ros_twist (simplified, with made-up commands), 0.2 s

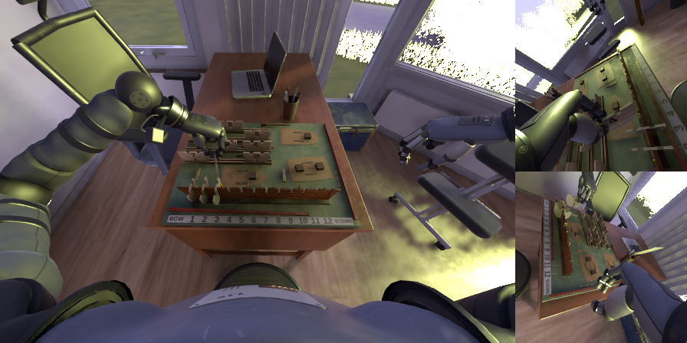R 383 -368 251, 0 0 -100, 65 76 0, 20, tips 15 29 125, 24 64 125, 6 64 125, -10 40 66, -21 39 60. L 461 125 189, 0 1 -100, -29 96 1, 0, tips 15 -38 124, 24 -53 126, 6 -54 125, -10 -42 56, -22 -42 51. Base. Head 0 54. Camera 133 1 568, 58 0 -82, 0 -100 0

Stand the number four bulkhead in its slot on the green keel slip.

right_twist: {linear: {x: 0.000, y: 0.000, z: 0.000}, angular: {x: 0.00, y: 0.00, z: 0.00}}
right_gripper: {position: 0.020}
right_thumb: {thumb_x: 0.000, thumb_y: 0.000, thumb_z: 0.000}
right_index: {index_x: 0.000, index_y: 0.000, index_z: 0.000}
right_middle: {middle_x: 0.000, middle_y: 0.000, middle_z: 0.000}
right_ring: {ring_x: 0.000, ring_y: 0.000, ring_z: 0.000}
right_little: {little_x: 0.000, little_y: 0.000, little_z: 0.000}
left_twist: {linear: {x: -0.116, y: -0.105, z: -0.027}, angular: {x: -0.04, y: 0.02, z: -0.93}}
left_gripper: {position: 0.000}
left_thumb: {thumb_x: 0.000, thumb_y: 0.000, thumb_z: 0.000}
left_index: {index_x: 0.000, index_y: 0.000, index_z: 0.000}
left_middle: {middle_x: 0.000, middle_y: 0.000, middle_z: 0.000}
left_ring: {ring_x: 0.000, ring_y: 0.000, ring_z: 0.000}
left_little: {little_x: 0.000, little_y: 0.000, little_z: 0.000}
cmd_vel: {linear: {x: 0.000, y: 0.000}, angular: {z: 0.00}}
head: {pan: 0.00, tilt: 0.00}
